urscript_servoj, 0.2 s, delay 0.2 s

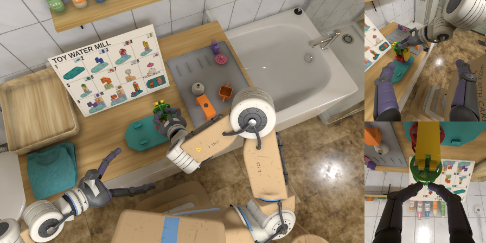R joints 133 6 -119 130 -69 -27 119, 456 -133 1069, 76 4 -64, -5 100 0, 9, tips 0 -13 145, 0 13 146. L joints 98 32 -40 144 -74 5 -115, 275 16 1215, 25 -82 -52, -89 -40 21, 126, tips 0 75 146, 0 -74 147. Torso joints 507. Base. Camera 141 -80 1880, 30 -12 -95, -37 -93 0
servoj([2.3249, 0.1109, -2.0847, 2.2716, -1.2027, -0.4636, 2.0718]) # right
rq_move(236) # right
set_thumb([0.000, -0.013, 0.145]) # right
set_index([0.000, 0.013, 0.146]) # right
servoj([1.7118, 0.5566, -0.7016, 2.5065, -1.2854, 0.0874, -2.0142]) # left
rq_move(0) # left
set_thumb([0.000, 0.075, 0.146]) # left
set_index([0.000, -0.074, 0.147]) # left
set_torso([0.507])
set_base([0.000, 0.000, 0.0000])

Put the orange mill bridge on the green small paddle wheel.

servoj([2.4178, 0.2475, -2.0628, 2.3628, -1.1779, -0.3807, 1.9968]) # right
rq_move(143) # right
set_thumb([0.000, -0.036, 0.146]) # right
set_index([0.000, 0.036, 0.147]) # right
servoj([1.7131, 0.5559, -0.7019, 2.5022, -1.2862, 0.0888, -2.0166]) # left
